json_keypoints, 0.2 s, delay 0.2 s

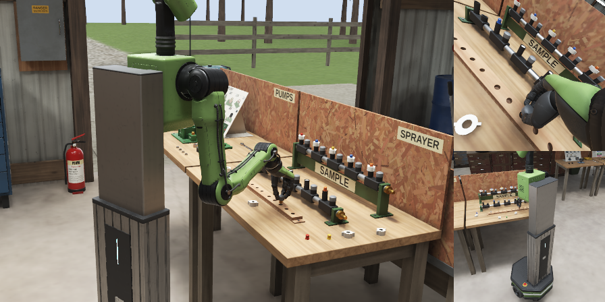R 447 -202 53, 0 0 -100, 99 -16 0, 17, tips 15 31 124, 23 63 125, 6 64 125, -10 42 58. Base. Camera -1108 -1278 743, 73 63 -27, 66 -75 2
{"arm": {"points": [447.2, -202.0, 172.5, 428.9, -198.8, 52.5, 465.6, -204.8, 52.5], "thumb": [15.0, 31.2, 124.2], "index": [23.4, 62.6, 124.9], "middle": [5.9, 64.4, 124.9], "ring": [-10.0, 41.7, 57.9]}, "base": [0.0, 0.0, 0.000]}

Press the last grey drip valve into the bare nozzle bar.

{"arm": {"points": [482.1, -205.8, 197.2, 471.4, -203.8, 77.2, 493.2, -207.6, 77.2], "thumb": [17.1, 51.2, 117.2], "index": [22.6, 53.0, 122.2], "middle": [5.7, 54.8, 121.1], "ring": [-10.0, 42.4, 56.6]}}
